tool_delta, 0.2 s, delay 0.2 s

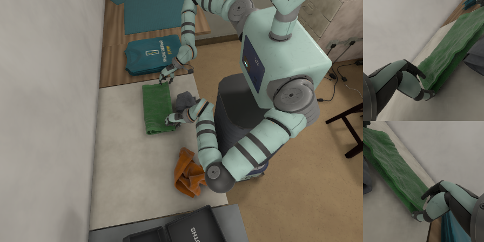R -128 783 709, -24 97 -9, -91 -25 -32, 23, tips 13 15 104, 13 63 105, 5 37 62. L -85 784 445, -26 97 0, 97 26 -1, 22, tips 13 -15 105, 12 -63 106, 5 -36 62. Base. Camera 1648, -4 86 51, 100 5 0

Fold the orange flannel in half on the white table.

R500501494500500500499t500500500i500500500m500500500 L500499494500500500501t500500500i500500500m500500500 B500500500
